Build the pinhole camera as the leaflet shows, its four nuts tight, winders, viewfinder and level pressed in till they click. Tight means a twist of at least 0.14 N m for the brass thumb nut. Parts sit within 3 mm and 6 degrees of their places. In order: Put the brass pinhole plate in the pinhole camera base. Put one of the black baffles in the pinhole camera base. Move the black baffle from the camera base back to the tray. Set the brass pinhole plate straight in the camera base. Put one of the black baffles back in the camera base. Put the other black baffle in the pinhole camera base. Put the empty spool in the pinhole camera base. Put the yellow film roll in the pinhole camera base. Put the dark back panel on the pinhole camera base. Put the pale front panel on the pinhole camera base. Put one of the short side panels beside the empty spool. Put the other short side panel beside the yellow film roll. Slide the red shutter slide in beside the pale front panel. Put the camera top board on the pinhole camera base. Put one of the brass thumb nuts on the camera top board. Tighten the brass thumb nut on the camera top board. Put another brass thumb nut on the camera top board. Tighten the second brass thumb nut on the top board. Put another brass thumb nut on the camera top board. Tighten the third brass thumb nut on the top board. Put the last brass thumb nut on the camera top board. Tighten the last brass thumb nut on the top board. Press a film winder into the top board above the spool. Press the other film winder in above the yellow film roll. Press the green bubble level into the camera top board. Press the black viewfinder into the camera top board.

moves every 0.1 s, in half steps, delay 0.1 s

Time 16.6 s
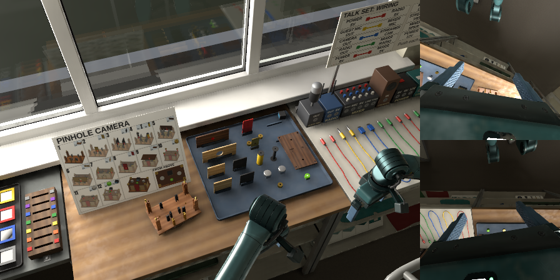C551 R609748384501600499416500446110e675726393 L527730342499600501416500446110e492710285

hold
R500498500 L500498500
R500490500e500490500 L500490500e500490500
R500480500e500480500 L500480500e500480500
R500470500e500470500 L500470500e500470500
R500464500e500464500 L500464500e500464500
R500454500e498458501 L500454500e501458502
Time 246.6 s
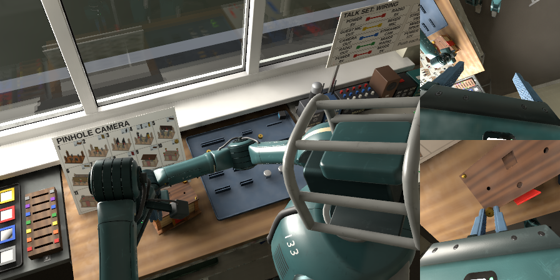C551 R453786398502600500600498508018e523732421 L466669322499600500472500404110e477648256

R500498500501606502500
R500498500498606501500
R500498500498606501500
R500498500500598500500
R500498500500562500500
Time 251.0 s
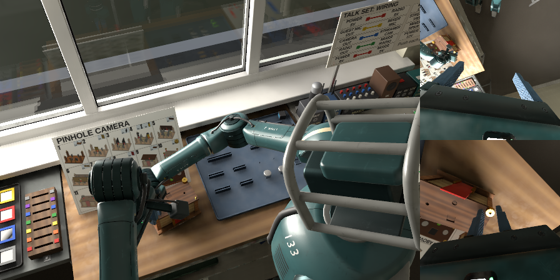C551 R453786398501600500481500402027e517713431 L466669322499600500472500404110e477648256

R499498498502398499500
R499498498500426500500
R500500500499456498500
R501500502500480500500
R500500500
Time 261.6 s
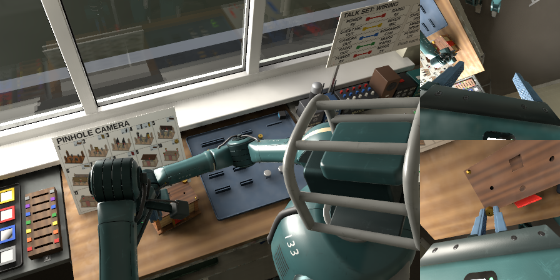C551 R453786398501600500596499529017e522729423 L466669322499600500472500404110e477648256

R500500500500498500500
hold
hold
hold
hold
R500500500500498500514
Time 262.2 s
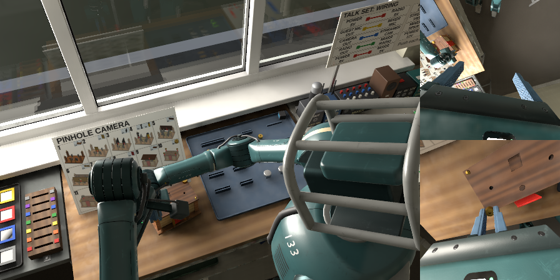C551 R453786398501600500596499528017e522729423 L466669322499600500472500404110e477648256

R500500500500500500510
R500500500500500500500
hold
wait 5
R500502500
hold
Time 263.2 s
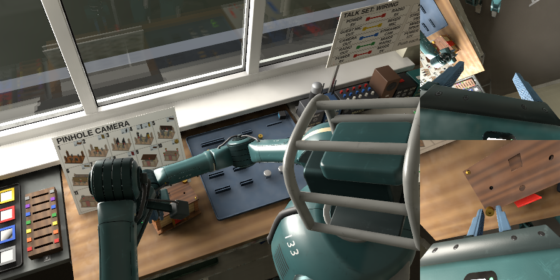C551 R453786398501600500596499528027e522729423 L466669322499600500472500404110e477648256

hold
R500496500
R501480502
R506462508500498500504
R523458527500488500500
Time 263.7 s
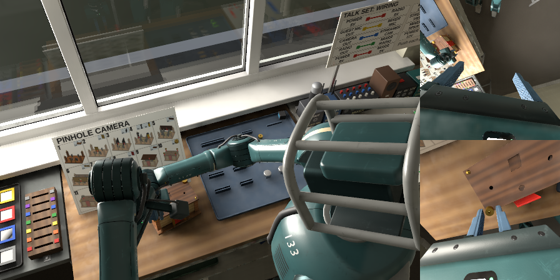C551 R453785398501600500596499529027e522729424 L466669322499600500472500404110e477648256

R545464549500478500500
R563478568500470500500
R570492578500466500500
R574502582499464498500
R574504582499464498500
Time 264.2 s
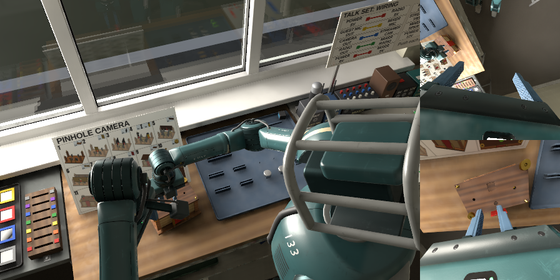C551 R466777411500600500588500548031e534727439 L466669322499600500472500404110e477648256

R574508582500464500500
R572512579500464500500
R573514581500464500500
R573514581500464500500
R574516582502464499500
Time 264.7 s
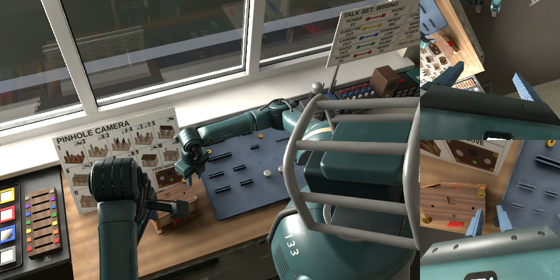C551 R485779433500600500567500574031e557720454 L466669322499600500472500404110e477648256

R573516581502466499500
R573518581500466500500
R573518581500464500500
R573520581500464500500
R573520581499464498500
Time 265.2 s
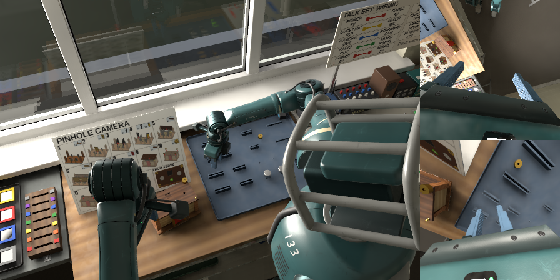C551 R507784456500600500536500593031e580705462 L466669322499600500472500404110e477648256

R573522581499464498500
R573522581500464500500
R573524581500464500500
R573524581502466499500
R572524579502466499500
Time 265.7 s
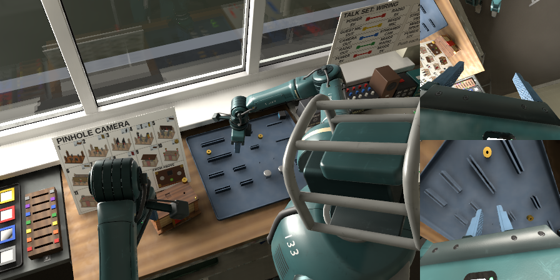C551 R525789476500600500507500600031e588696463 L466669322499600500472500404110e477648256

R572524579500464500500
R569526576500464500500
R567528572500466500500
R553524557500474500500
R536520539502482499500
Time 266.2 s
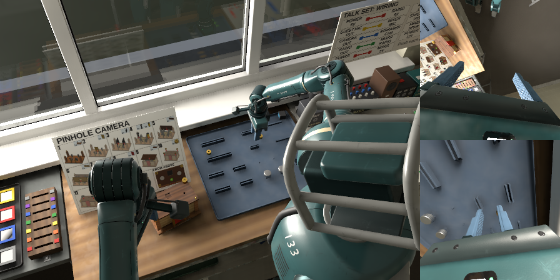C551 R544796496500600499476501597031e591693463 L466669322499600500472500404110e477648256

R517512518
hold
hold
hold
R500514500
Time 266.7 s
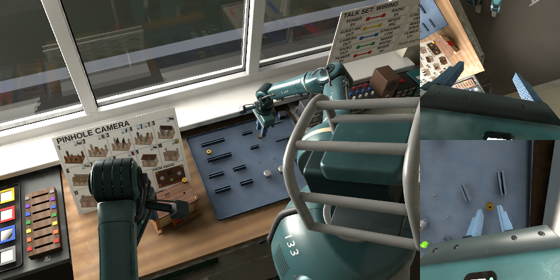C551 R549799501500600500468500595031e591695463 L466669322499600500472500404110e477648256

R500530500
R502536499
R500530500
R499518498
hold
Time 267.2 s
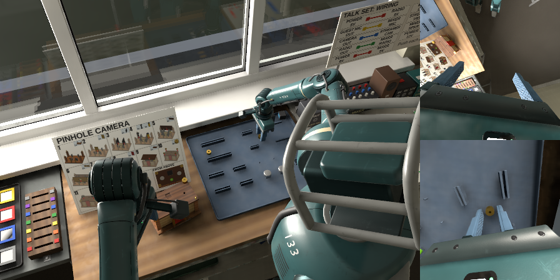C551 R549806501500600500468500595031e589701462 L466669322499600500472500404110e477648256

hold
R500500500500500500469
hold
hold
hold
hold
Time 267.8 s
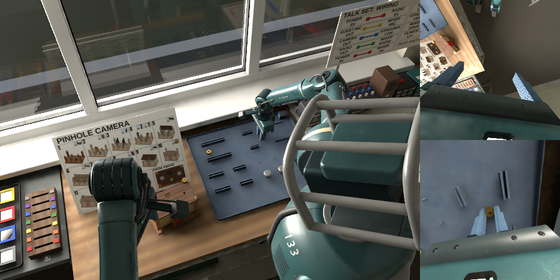C551 R549806501500600500468500595018e589701462 L466669322499600500472500404110e477648256

hold
R496484495500494500500
R490470487500488500500
R482466475500478500500
R473470462500468500500
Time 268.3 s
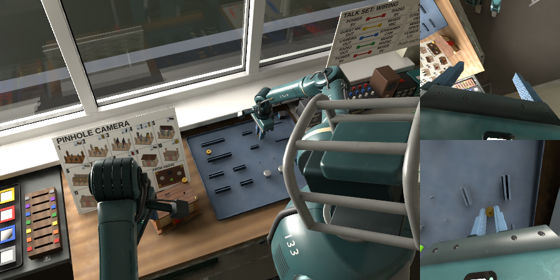C551 R548802499500600500462500593018e590698463 L466669322499600500472500404110e477648256

R466474456500462500500
R466478456498460501500
R465480454498460501500
R465480454500462500500
R465482454500462500500
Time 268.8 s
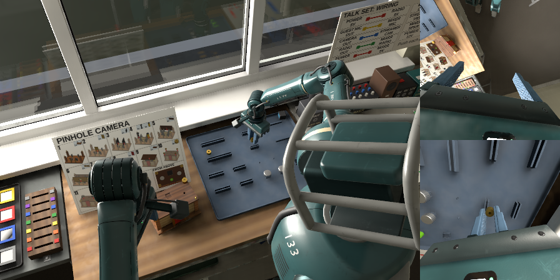C551 R539796487500600500432500574018e591693463 L466669322499600500472500404110e477648256

R468482455500460500500
R466484456500460500500
R465484454500462500500
R465484454498462501500
R465484454498460501500
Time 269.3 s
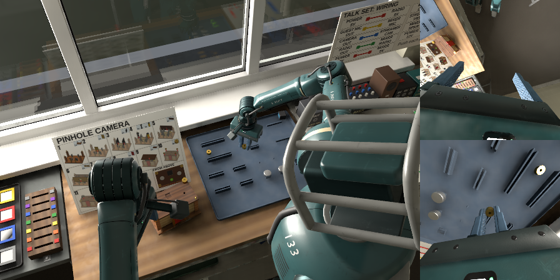C551 R530791476500600500411500545018e590694463 L466669322499600500472500404110e477648256

R467486454500462500500
R467486454500462500500
R465486454500460500500
R466486456500460500500
R465486454500462500500
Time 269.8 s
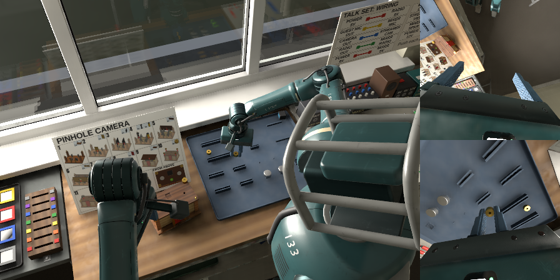C551 R520787463500600500400500509018e587698463 L466669322499600500472500404110e477648256

R467486454500462500500
R465488454500462500500
R465488454500460500500
R465488454500460500500
R467488454500460500500
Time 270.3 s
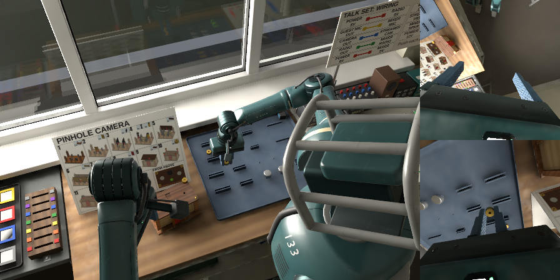C551 R511784451500600500404500473018e582704463 L466669322499600500472500404110e477648256

R467488454500460500500
R465488454500462500500
R465488454500462500500
R468490455500460500500
R468490455501460502500
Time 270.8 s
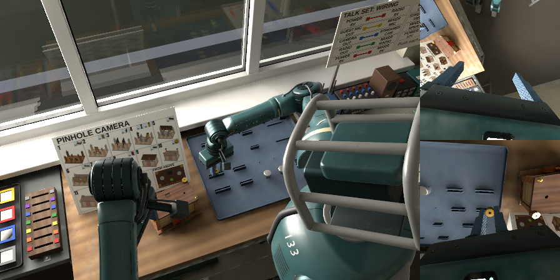C551 R501781438500600500422500437018e571712460 L466669322499600500472500404110e477648256

R466490456501462502500
R466490456500462500500
R466492456502462499500
R465494454502462499500
R467494454500460500500
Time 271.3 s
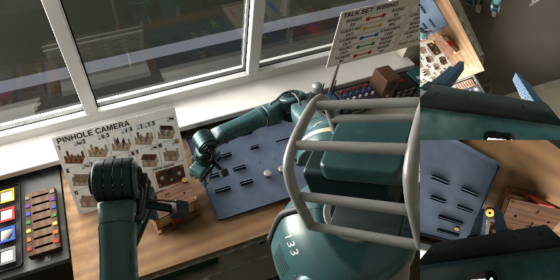C551 R492778426500600500449501414018e560717456 L466669322499600500472500404110e477648256

R468498455500462500500
R471502461500466500500
R480512472500476500500
R488518484501486502500
R494514492500492500500
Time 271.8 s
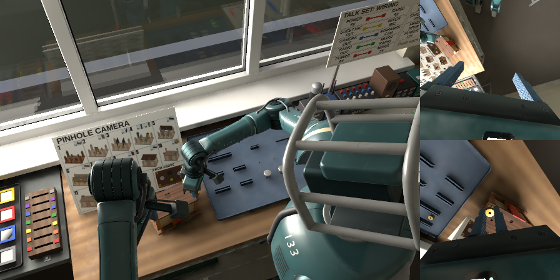C551 R486780418500600500473500404018e552720453 L466669322499600500472500404110e477648256

hold
R500500500500500500500
hold
hold
R500504500
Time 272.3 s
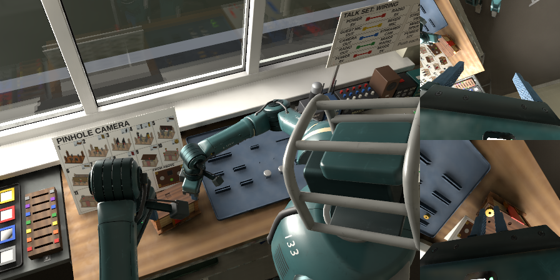C551 R485781417500600500475500403018e551721452 L466669322499600500472500404110e477648256

R498508501
R498510501
R500510500
R500510500
R500510500
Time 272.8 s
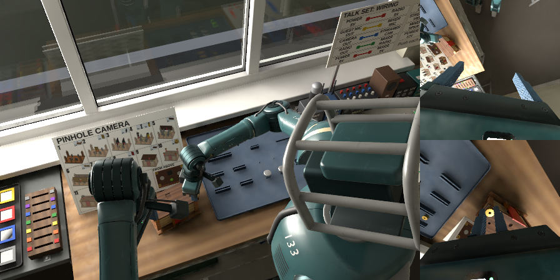C551 R485783417500600500475501403018e551722451 L466669322499600500472500404110e477648256

R500510500
R500510500
R500510500
R500508500
R500500500
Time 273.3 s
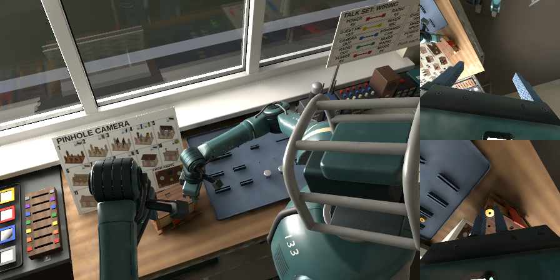C551 R485786417500600500475500403018e551723451 L466669322499600500472500404110e477648256

hold
hold
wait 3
R500500500500508500500
R500500500500544500500
R500500500500582500500
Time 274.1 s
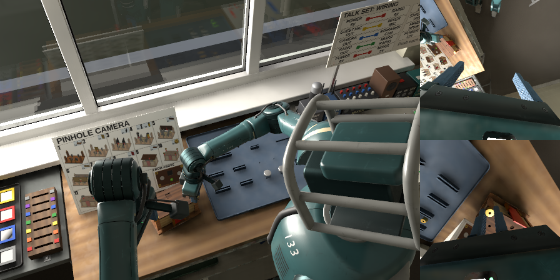C551 R485786417500600500469501405018e551723451 L466669322499600500472500404110e477648256

R500500500498602501500
R502500499498606501500
R502500499498608501500
R502500499498608501500
R501500497498608501500e508526485
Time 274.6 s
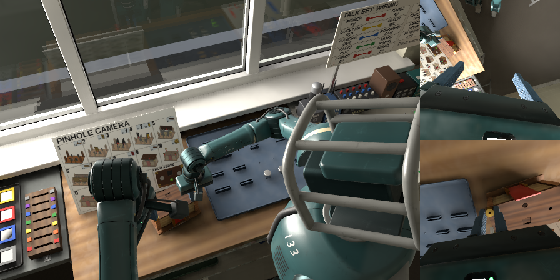C551 R485786418501600500405501469018e552727449 L466669322499600500472500404110e477648256

R501500497498606501500
R499500498498606501500
R499500498498606501500
R499500498498606501500e508528479
R499500498500606500500
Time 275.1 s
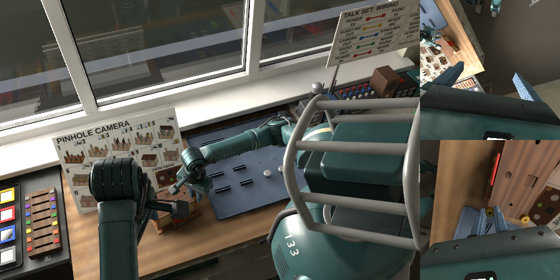C551 R486786417501600500422500562018e554733445 L466669322499600500472500404110e477648256

R499500498500606500500
R499500498499606503500
R499500498499608503500e506516484
R499500498498606501500e501510488
R499500498498606501500e498502496
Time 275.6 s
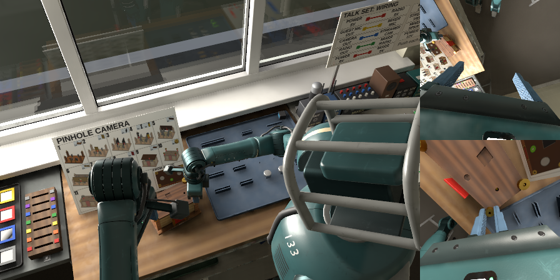C551 R486786417500600500509500600018e556739440 L466669322499600500472500404110e477648256

R499500498498606501500e497496504
R497500499498606501500e498500501
R497500499498606501500e499502498
R497500499498606501500e499500498
R497500499498606501500e500502496
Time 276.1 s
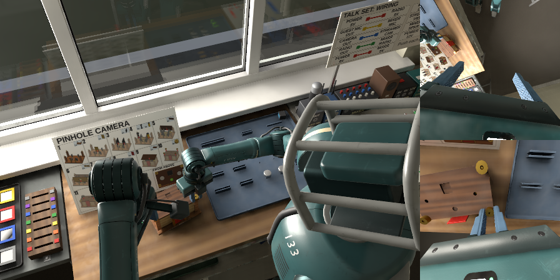C551 R486786417501600500587499549018e556739439 L466669322499600500472500404110e477648256

R498500501498608501500e499502498
R498502501498608501500e499498503
R498502501500608500500e500500500
R498502501500606500500
R498502501500608500500
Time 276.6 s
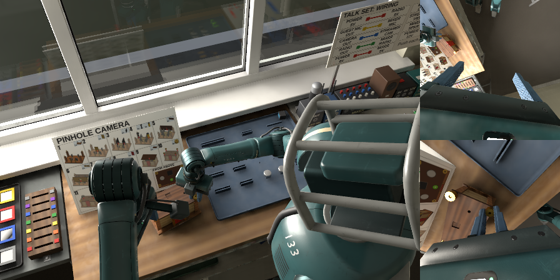C551 R485786417501600500589499454018e556739439 L466669322499600500472500404110e477648256

R500500500498606501500
R498500501499596503500e505542445
R496498500501586502500e501568389
R498500501500570500500e493566371
R504502498500538500500
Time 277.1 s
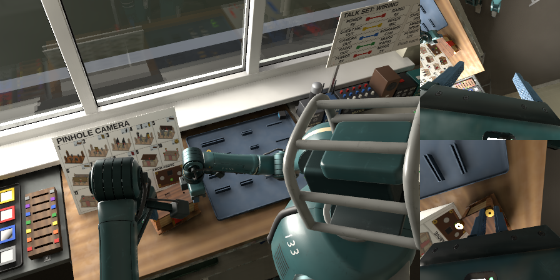C551 R485786417500600500521500402018e556750424 L466669322499600500472500404110e477648256

hold
hold
hold
hold
R503500501501486497514
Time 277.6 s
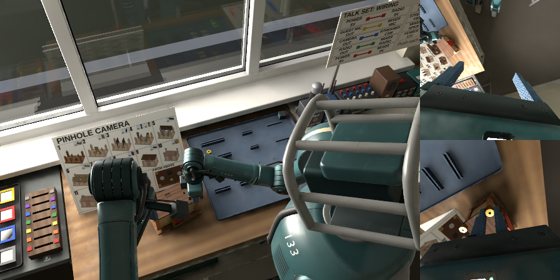C551 R485786417500600500511500401018e556754415 L466669322499600500472500404110e477648256

R503500501501466497509e502490528
R500500500500434500500e504468571
R498500501500406500500e504448598
R501500502500394500500e498440596
R502502499500392500500e495446575
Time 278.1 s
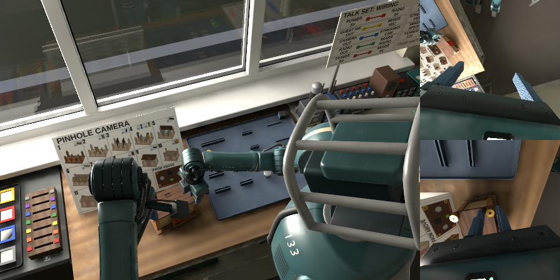C551 R485786417500600501561500421027e557748427 L466669322499600500472500404110e477648256

R502500499500390500500
R502500499500390500500
R500500500500392500500
R500500500500392500500
R500498500502392499500
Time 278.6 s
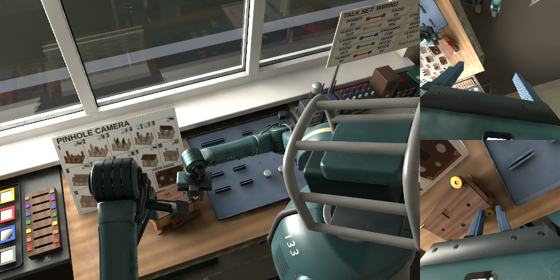C551 R485786417500600500598500520027e555736443 L466669322499600500472500404110e477648256

R500498500502392499500
R501500502500390500500
R500500500500390500500
R500500500500390500500
R500500500500392500500
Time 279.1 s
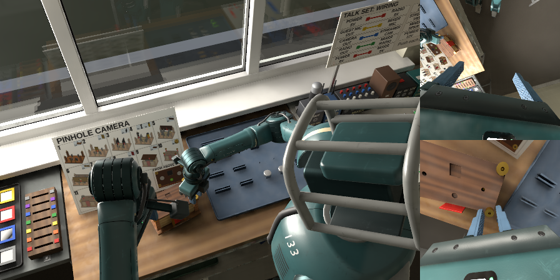C551 R485786417500600501545499589027e554730447 L466669322499600500472500404110e477648256

R501500502502390499500
R500500500502390499500
R500500500500390500500
R499500503500392500500
R500500500500390500500
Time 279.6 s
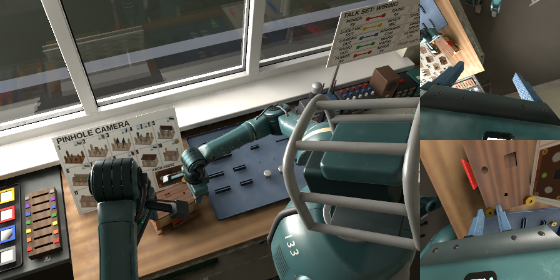C551 R486786417500600500448500585027e552724450 L466669322499600500472500404110e477648256

R500500500502392499500
R500498500502392499500
R498498501500392500500
R498500501500390500500
R500500500502390499500
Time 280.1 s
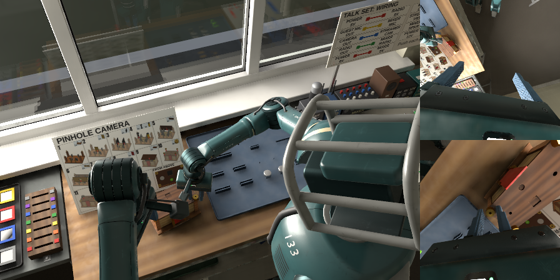C551 R485786417500600500400500502027e550719453 L466669322499600500472500404110e477648256

R500500500502390499500
R500500500502390499500
R500500500501390497500
R500500500499392498500
R498500501500392500500
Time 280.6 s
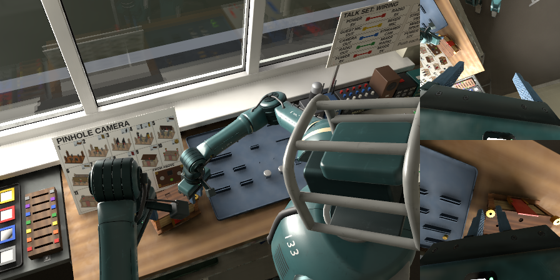C551 R485786417501600501446501416027e548715454 L466669322499600500472500404110e477648256

R500500500502396499500
R499500498500424500500
R500500500500458500500
R501500502500482500500
R500500500500494500500
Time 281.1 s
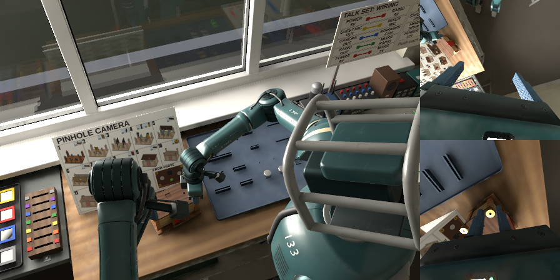C551 R485786417500600500511500401027e547712455 L466669322499600500472500404110e477648256

hold
R500500500500500500473
hold
hold
hold
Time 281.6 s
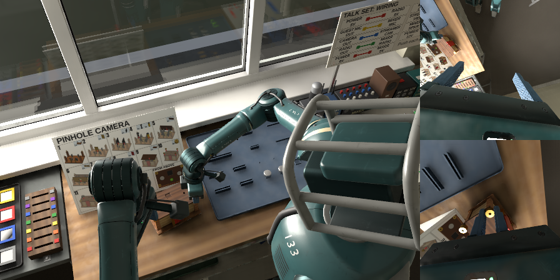C551 R485786417500600500512500401018e547712455 L466669322499600500472500404110e477648256

R500500500500508500500
R500500500500544500500
R500500500500582500500
R501500502500602500500
R501500502500606500500
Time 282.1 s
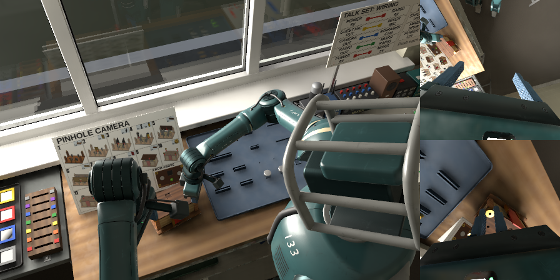C551 R485786417500600500471500404018e547713454 L466669322499600500472500404110e477648256

R501500502500606500500
R501500502498606501500
R501500502498606501500
R501500502498606501500
R501500502500606500500
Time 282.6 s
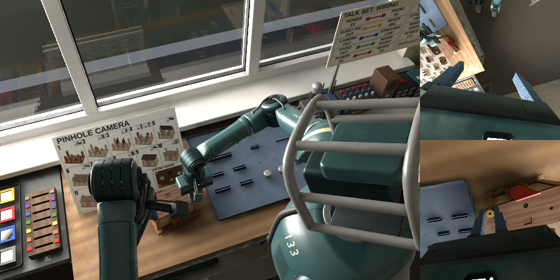C551 R485786417501600500405501470018e549717453 L466669322499600500472500404110e477648256

R501500502500606500500
R503500501500606500500
R503500501500606500500
R503500501500608500500
R502500499500606500500
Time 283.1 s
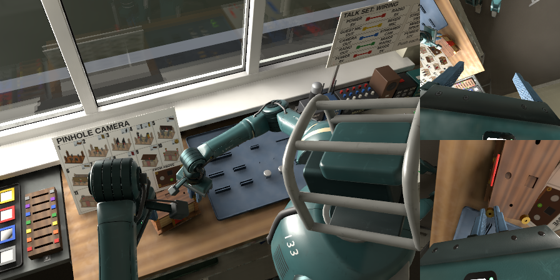C551 R485786417501600500422500563018e550721452 L466669322499600500472500404110e477648256

R502500499498606501500e510524489
R502500499498606501500
R502500499500606500500
R502500499500604500500
R502500499500604500500
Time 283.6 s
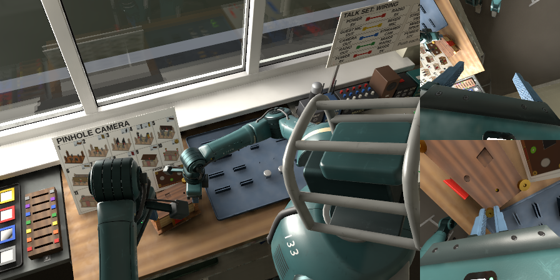C551 R485786417500600500509500600018e552727449 L466669322499600500472500404110e477648256

R501500497498606501500
R501500497498606501500
R501498497498606501500
R501498497498606501500
R501498497498604501500
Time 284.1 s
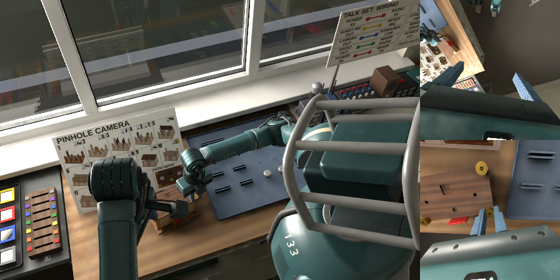C551 R485786417500600501588499548018e554732445 L466669322499600500472500404110e477648256

R501498497498604501500
R501498497498604501500
R499498498498606501500
R499498498498606501500
R499498498498606501500e505532464
